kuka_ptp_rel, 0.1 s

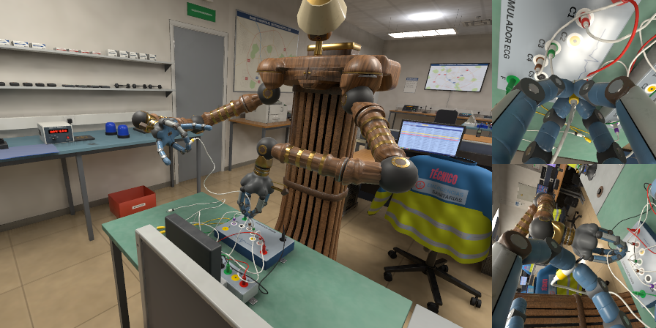R joints 57 62 -75 88 136 -81 131, 666 -152 424, -20 96 -21, -40 -28 -88, 4, tips 0 -11 163, 116 0 177, 0 12 163, -116 0 177. L joints 47 66 -102 125 61 -84 -34, 525 58 160, 7 -17 -98, 40 91 -13, 5, tips 0 12 178, 12 0 179, 0 -13 179, -13 0 178. Torso joints 397. Base. Camera 1219 665 661, -70 -65 -30, -69 72 5

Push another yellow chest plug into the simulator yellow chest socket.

R: PTP_REL {A1 -0.41, A2 -1.39, A3 -0.95, A4 -0.63, A5 -1.15, A6 0.45, A7 -1.30}
R: GRIP(0.0)
L: PTP_REL {A1 1.00, A2 -0.86, A3 -1.91, A4 -0.94, A5 -1.32, A6 1.43, A7 -1.39}
L: GRIP(0.0)
